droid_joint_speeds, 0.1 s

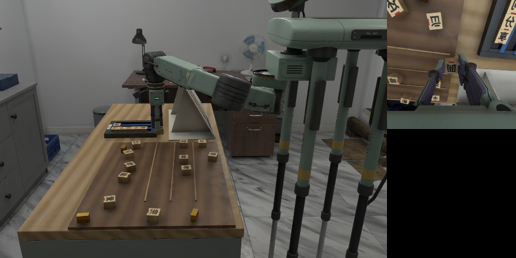R joints -64 105 76 113 70 95 -61, 655 32 84, 0 -2 -100, 15 -99 2, 29. Torso joints 609. Base. Camera 519 1206 508, 0 -94 -35, -100 0 0

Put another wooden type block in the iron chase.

[0.17, -0.06, -0.02, -0.11, 0.04, 0.09, 0.66, 0.82, 0.000, 0.000, 0.000, 0.00]
